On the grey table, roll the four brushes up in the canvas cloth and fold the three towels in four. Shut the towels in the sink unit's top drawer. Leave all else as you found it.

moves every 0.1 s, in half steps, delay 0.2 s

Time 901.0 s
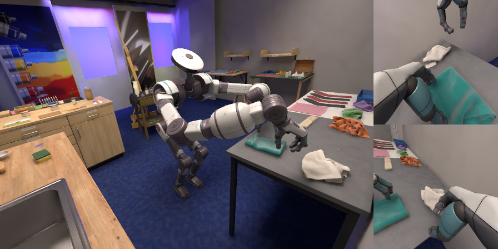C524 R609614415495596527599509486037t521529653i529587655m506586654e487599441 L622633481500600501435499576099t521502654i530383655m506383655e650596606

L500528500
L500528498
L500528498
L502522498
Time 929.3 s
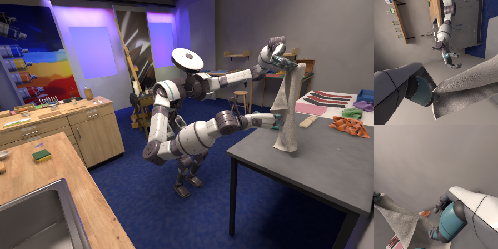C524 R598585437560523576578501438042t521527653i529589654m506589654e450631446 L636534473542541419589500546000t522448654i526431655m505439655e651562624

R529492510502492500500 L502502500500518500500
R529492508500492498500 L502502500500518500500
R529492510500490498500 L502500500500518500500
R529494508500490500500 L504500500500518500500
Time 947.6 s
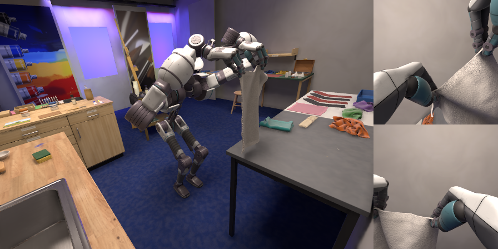C524 R565533457556583499547467418000t522548654i529565656m505561655e442570436 L602532489539591484446537576000t523448654i525431656m505439655e639531599

R498500502500498500500 L500500502500498502500
R489504509500494500500 L491504511500496502500e498494504
R481510519498488502500e470508502 L482510521500494502500e498492506
R474512524498484502500 L478512528502494502500e498492506
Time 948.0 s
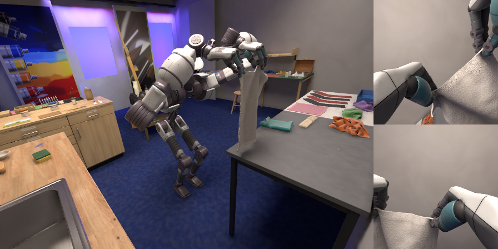C524 R565533457556583499548467419000t522548654i529565656m505561655e442570436 L602533489539591484445537575000t523448654i525431656m505439655e639531599

R472512524498484502500 L478512528502492502500e498492504
R474514524498484502500 L478512528502492502500
R476516520498486502500 L482516525502494504500
R489522507500490502500 L493522510504496504500
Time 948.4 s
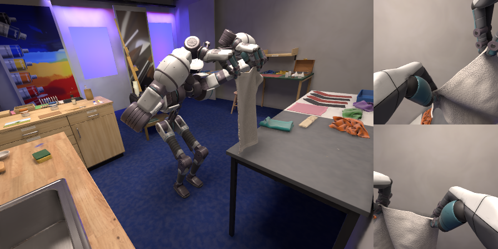C524 R561535462555583503556466424000t522548654i529565656m505561655e436572436 L598535494538591486442536573000t523448654i525431656m505439655e639529600

R504530494504496502500 L504530494504498504500
R513536485506498504500 L513536485504498502500
R515538483 L515538483504500502500
R520540477504500504500 L520540477506500504500
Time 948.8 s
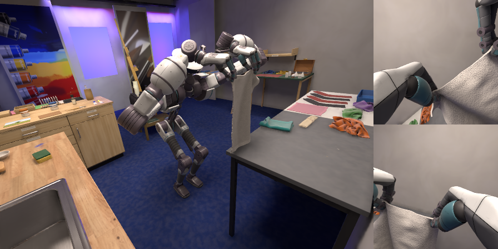C524 R558540464554584508562467428000t522548654i529565656m505561655e432577437 L596540497536593489439533572000t523448654i525431656m505439655e639532599

R526540472504500504500 L526542470506500504500e507520492
R531542466506500502500 L531542466504500504500
R531544464504500502500e502520500 L531544464504500504500
R529544464504502504500 L531544464504500504500
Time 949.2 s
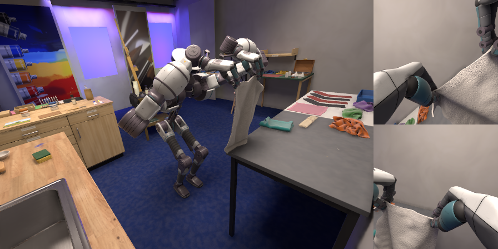C524 R562548460551585510563471428000t522548654i529565656m505561655e432580436 L600548492534594492438529573000t523448654i525431656m505439655e641535597

R529542464504502504500 L529544466504500504500
R529544466504500502500 L529544466
R531546466504500502500 L529542466504500502500
R531544466504500502500 L529544466504500504500
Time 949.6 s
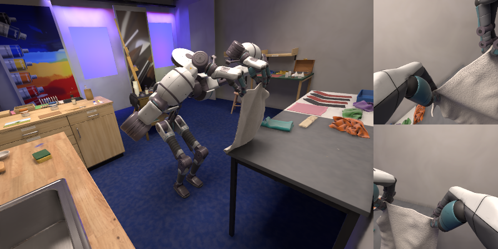C524 R569558451548587513563476426000t522548654i529565656m505561655e434586436 L607558484531595495437524574000t523448654i525431656m505439655e642542594

R531542464504500504500 L529544466504500504500e503520488
R531542466504500504500 L531544466504500504500e505520492
R529544466504502502500 L531542466e503522488
R529544466504502502500 L529544466504500502500e503526484
